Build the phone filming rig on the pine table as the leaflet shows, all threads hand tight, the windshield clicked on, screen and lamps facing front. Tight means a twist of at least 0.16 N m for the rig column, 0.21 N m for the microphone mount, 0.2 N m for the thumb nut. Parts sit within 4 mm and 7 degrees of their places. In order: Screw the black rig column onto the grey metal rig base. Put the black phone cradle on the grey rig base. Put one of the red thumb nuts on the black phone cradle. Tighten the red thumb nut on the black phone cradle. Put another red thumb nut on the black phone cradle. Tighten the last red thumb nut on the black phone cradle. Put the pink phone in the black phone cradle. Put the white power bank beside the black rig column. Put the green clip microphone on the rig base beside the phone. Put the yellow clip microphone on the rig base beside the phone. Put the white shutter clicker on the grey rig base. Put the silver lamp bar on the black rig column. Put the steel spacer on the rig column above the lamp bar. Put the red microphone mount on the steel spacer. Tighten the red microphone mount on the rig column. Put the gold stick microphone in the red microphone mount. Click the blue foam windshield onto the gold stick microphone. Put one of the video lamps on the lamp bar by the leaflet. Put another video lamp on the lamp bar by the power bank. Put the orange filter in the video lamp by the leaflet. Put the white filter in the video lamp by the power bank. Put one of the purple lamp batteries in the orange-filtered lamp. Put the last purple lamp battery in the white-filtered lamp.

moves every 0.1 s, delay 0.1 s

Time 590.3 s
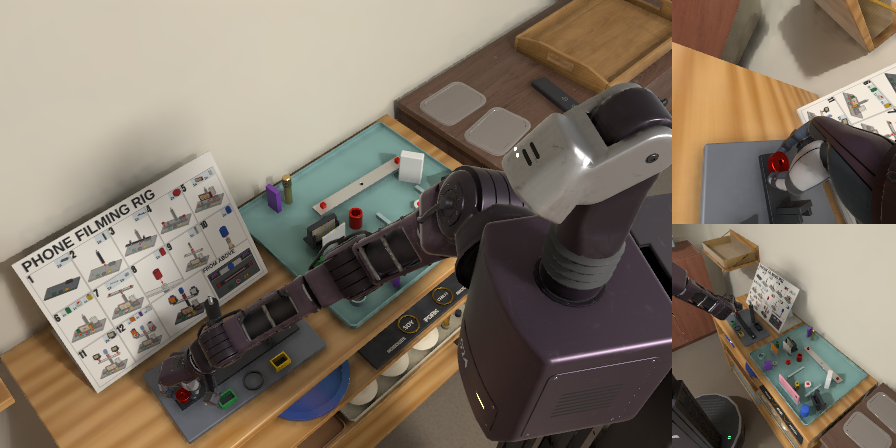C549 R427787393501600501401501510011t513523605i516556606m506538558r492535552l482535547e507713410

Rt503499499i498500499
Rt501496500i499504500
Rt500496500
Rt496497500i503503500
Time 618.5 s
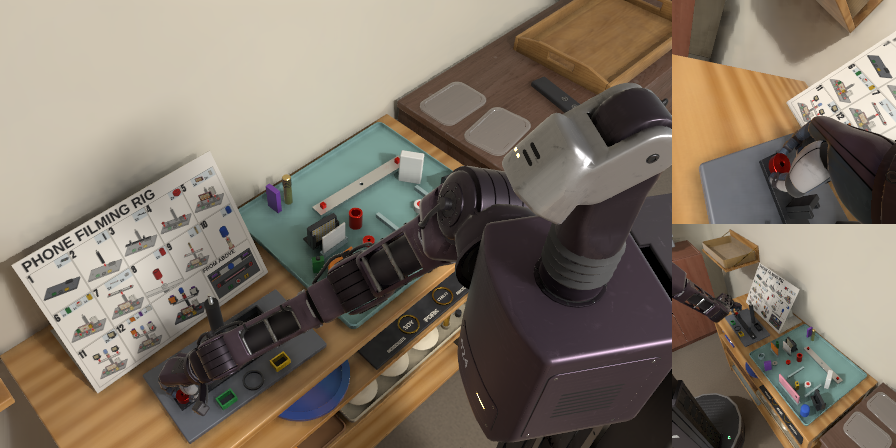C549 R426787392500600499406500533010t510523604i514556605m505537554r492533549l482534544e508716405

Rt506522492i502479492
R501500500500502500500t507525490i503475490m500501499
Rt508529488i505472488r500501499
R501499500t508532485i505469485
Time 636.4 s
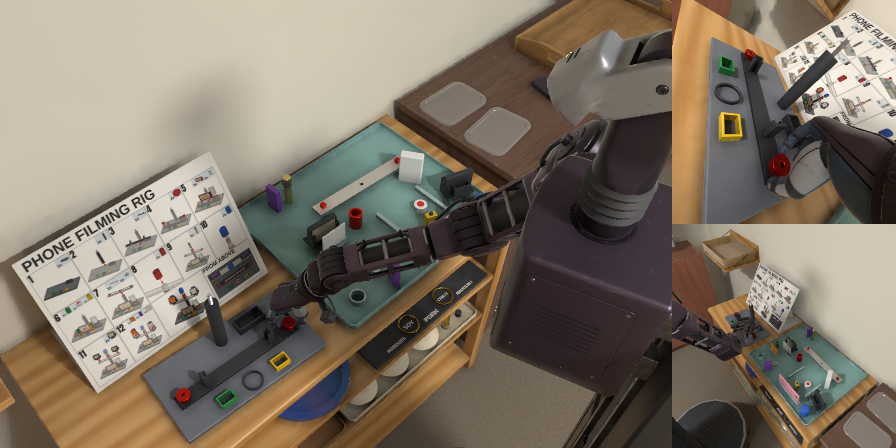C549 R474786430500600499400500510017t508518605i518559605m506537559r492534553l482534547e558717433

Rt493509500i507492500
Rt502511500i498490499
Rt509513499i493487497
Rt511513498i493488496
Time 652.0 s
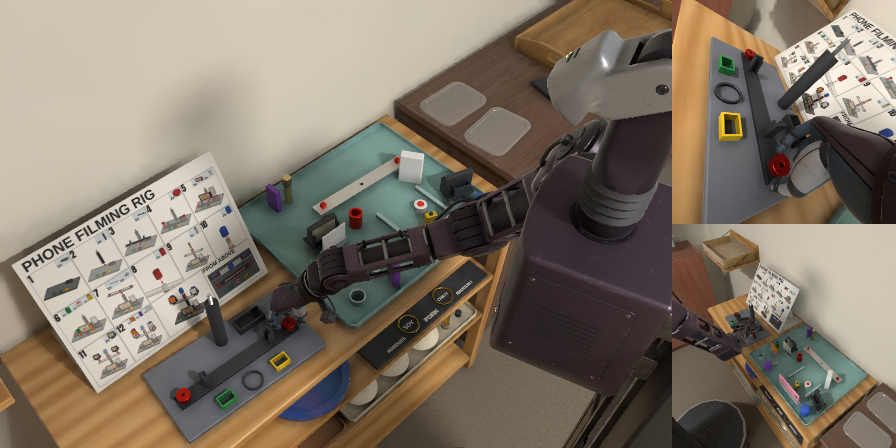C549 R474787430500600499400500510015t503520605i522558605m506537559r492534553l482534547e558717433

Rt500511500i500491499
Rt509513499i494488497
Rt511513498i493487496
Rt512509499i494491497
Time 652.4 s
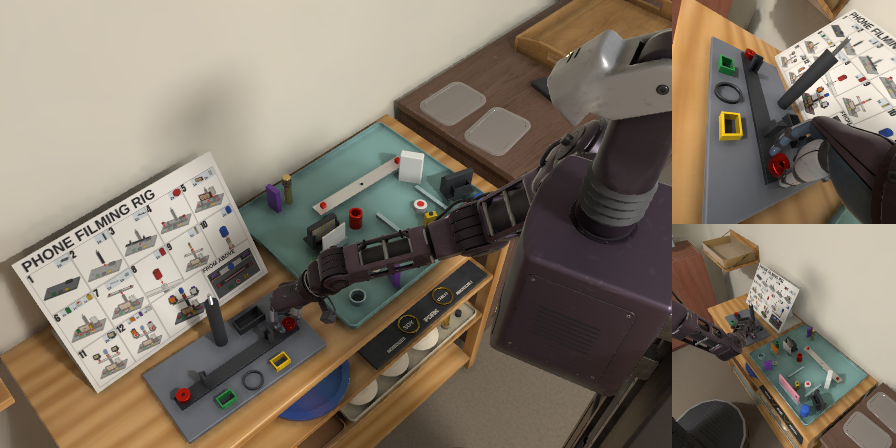C549 R474787431500600499400500510003t499528605i526550605m506537559r492534553l482534547e558717433

Rt512508499
Rt512508498i493491496
Rt512510498
Rt512511497i493491496
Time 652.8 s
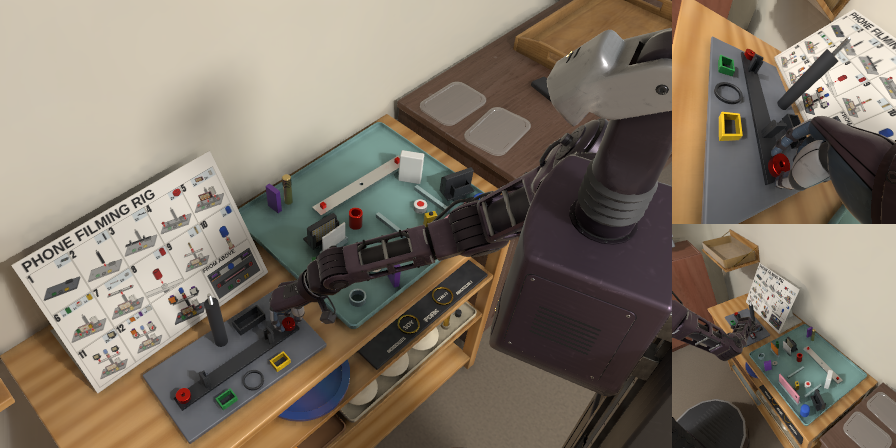C549 R474787430500600499400500510006t502525605i523551606m506537559r492534553l482534547e558717433

Rt512513496
Rt512514496i495489496
Ri496488496
Rt509515496i498487496
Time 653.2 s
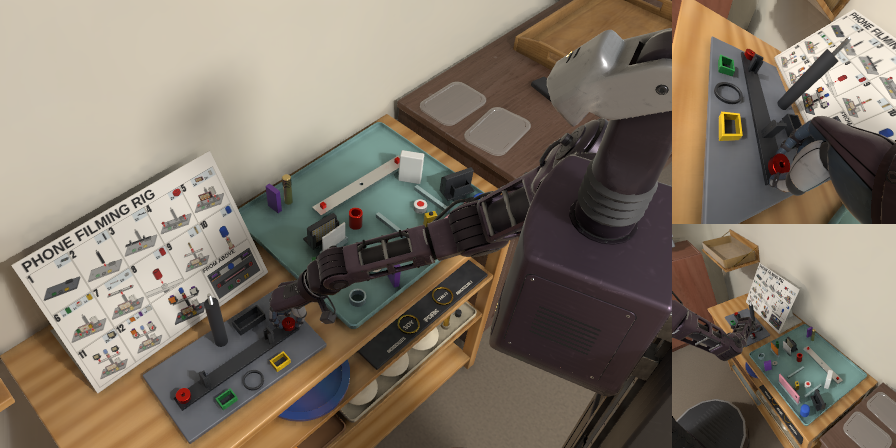C549 R474787431500600499400500510012t510522605i516555606m506537559r492534553l482534547e558717433

Rt503499499i498502499
Rt501496499i499504500
Ri500504500
Rt495498500i505502500
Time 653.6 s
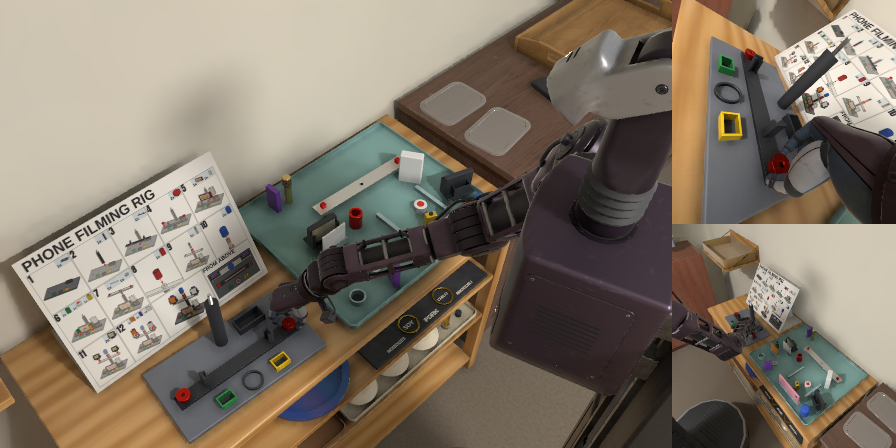C549 R474787430500600499400500510016t514519605i512558605m506537559r492534553l482534547e558717433

Rt488502500i511499500
Rt484506500i514495500
Rt488508500i511493500
Rt497509500i504491499
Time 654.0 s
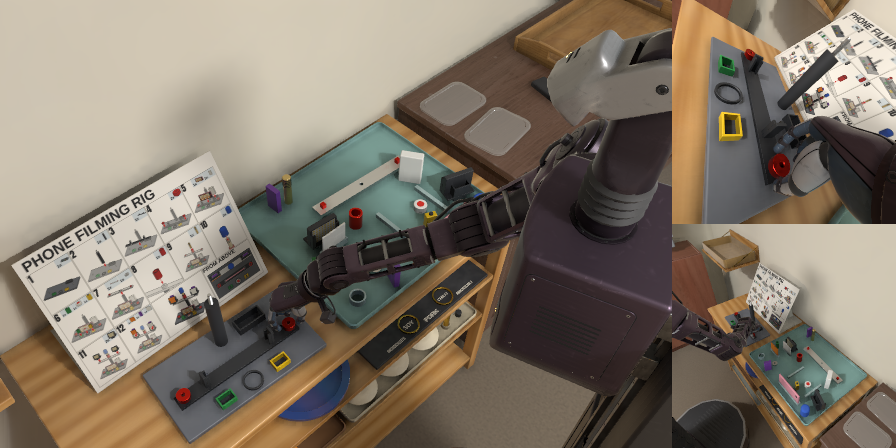C549 R474787430500600499400500510013t500521605i525557606m506537559r492534553l482534547e558717433

Rt506512500i496489498
R500500499t510513498i492487496
Rt512509499
Ri494491497
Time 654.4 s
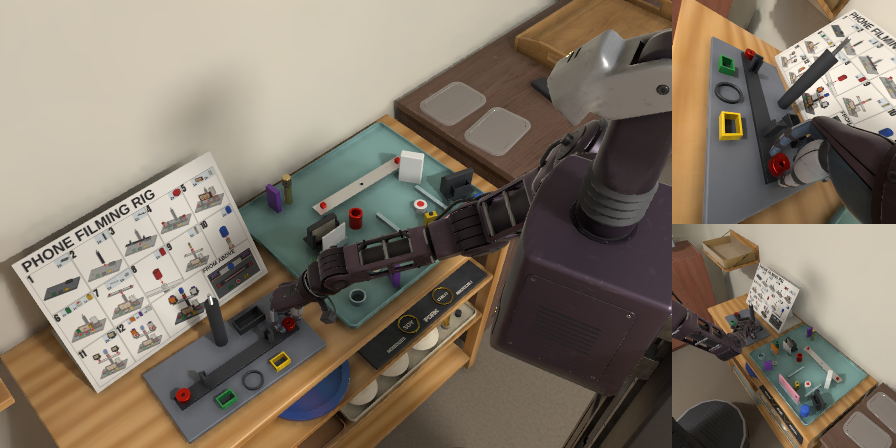C549 R474787430500600499400500510003t499528605i525550605m506537559r492534553l482534547e558717433

Rt512509499
Rt512510498i494491496
Rt512511497i494491496
Rt512512496i493490495
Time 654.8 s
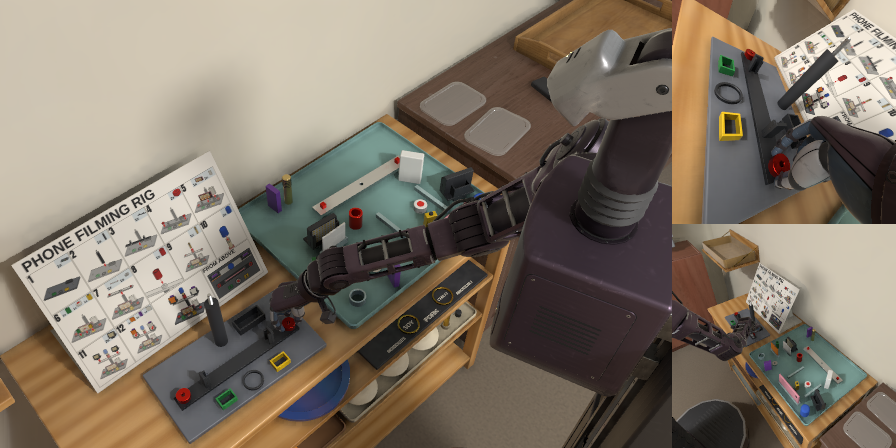C549 R474787430500600499400500510008t503524605i522552606m506537559r492534553l482534547e558717433

Rt512513496i494489496
Ri495488496
Rt509515495
Rt503501499i498501500
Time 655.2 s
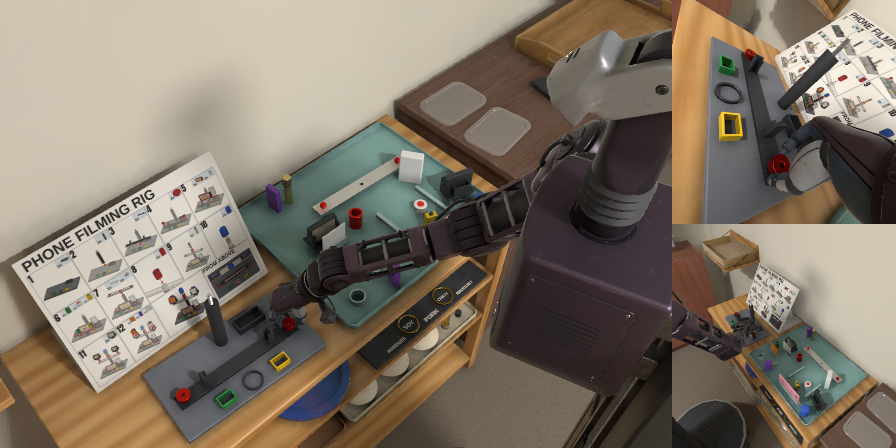C549 R474787431500600499400500510012t512522605i514555606m506537559r492534553l482534547e558717433

Rt501497499i499504500
Rt500496500i499504500
Rt497497500i503503500
Rt491500500i509500500
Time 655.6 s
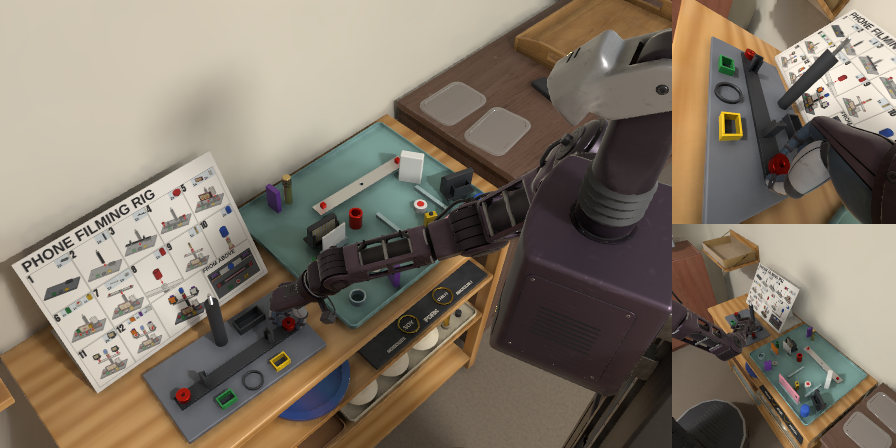C549 R474787430500600499400500510017t514519605i512559606m506537559r492534553l482534547e558717433

Rt486505500i514496500
Rt486508500i513493500
Rt493509500i507492499
Rt502511499i498490498
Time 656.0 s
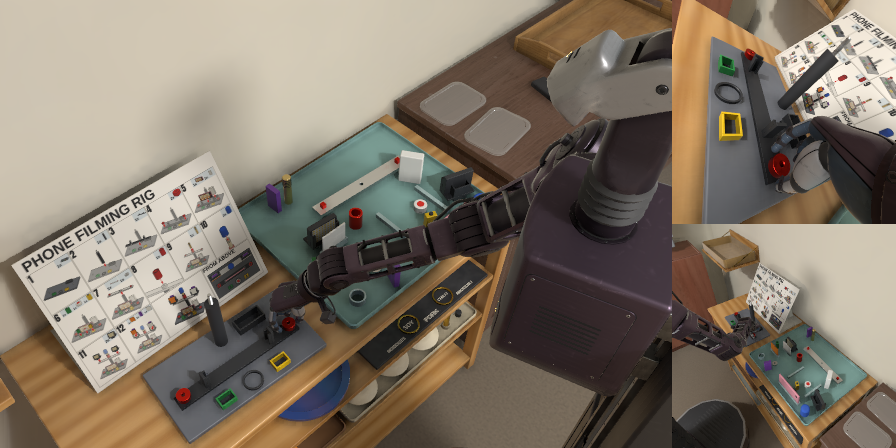C549 R474787430500600499400500510011t498523605i527555606m506537559r492534553l482534547e558717433

Rt509513499i493487497
Rt511513498i493488496
Rt511508499i494491497
Rt512508499
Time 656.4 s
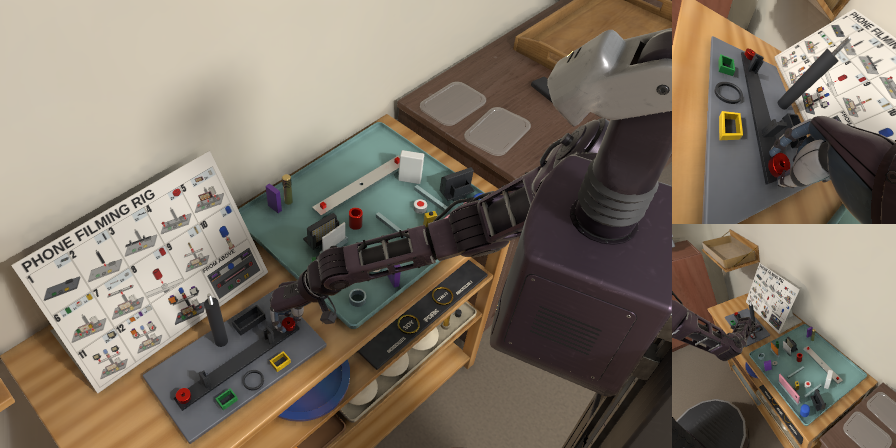C549 R474787430500600499400500510003t500527605i525549605m506537559r492534553l482534547e558717433

Rt512509498i493492496
Rt512510498
Rt512512497i493491496
Rt512513496
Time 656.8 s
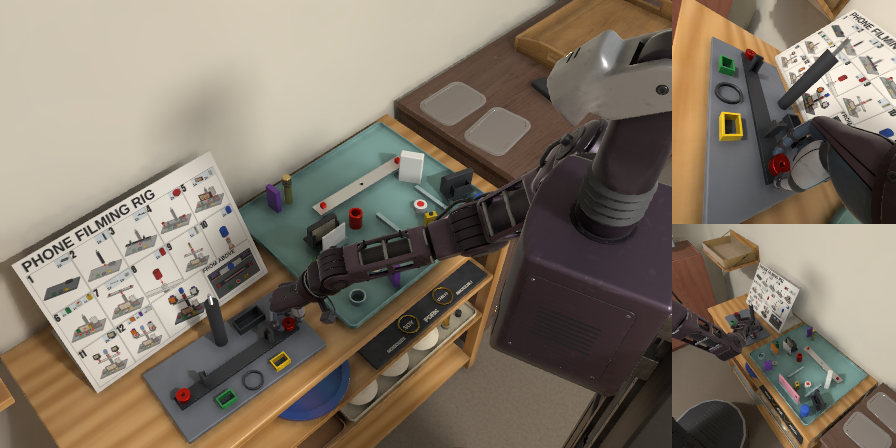C549 R474787430500600499400500510009t504523605i521553605m506537559r492534553l482534547e558717433

Ri495489496
Rt509515495
hold
Rt502499499i498502500
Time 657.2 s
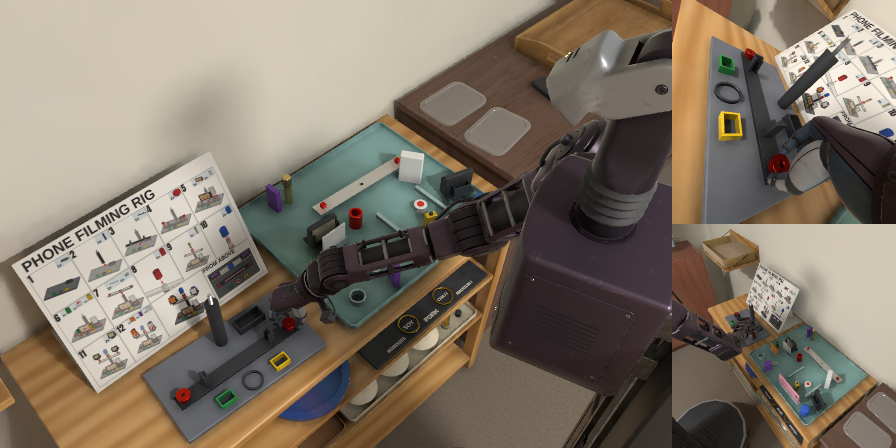C549 R474787431500600499400500510012t512522605i514555605m506537559r492534553l482534547e558717433

Rt501496500i498505500
Rt499496500i500504500
Rt494499500i506502500
Rt487503500i512498500
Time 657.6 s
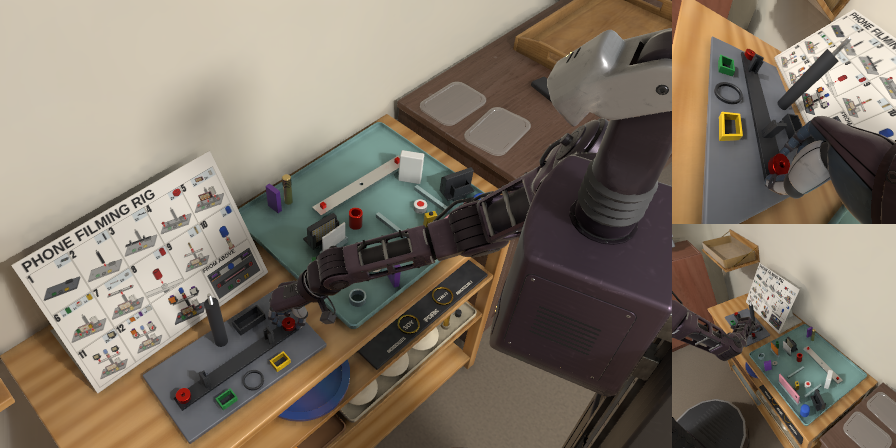C549 R474787430500600499400500510017t513518605i513560605m506537559r492534553l482534547e558717433

Rt485507500i514494500
Rt490508500i510492500
Rt499510500i502491499
Rt507512499i495488497
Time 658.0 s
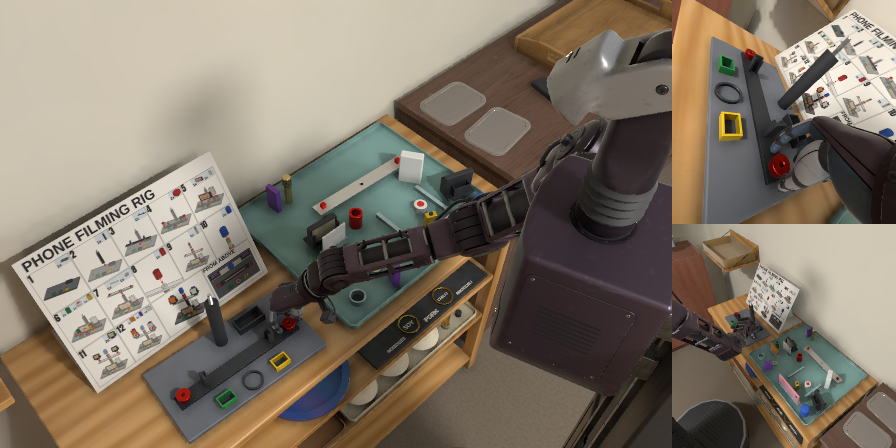C549 R474787430500600499400500510008t498524605i528553606m506537559r492534553l482534547e558717433

Rt510513498i492487496
Rt512509499i494491497
Ri494491497
Rt512509498i494491496
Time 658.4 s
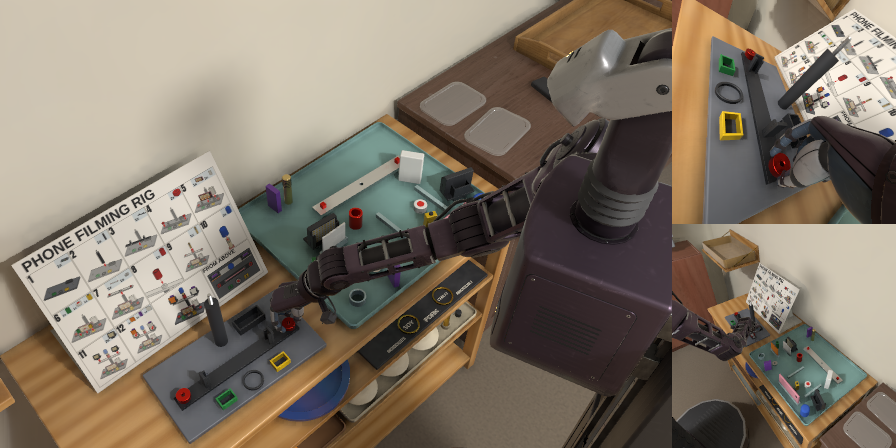C549 R474787430500600499400500510004t501527605i525550605m506537559r492534553l482534547e558717433

Rt512510498i494491496
Rt512511497i494491496
Rt512512496i494490496
Rt511513496i494489496
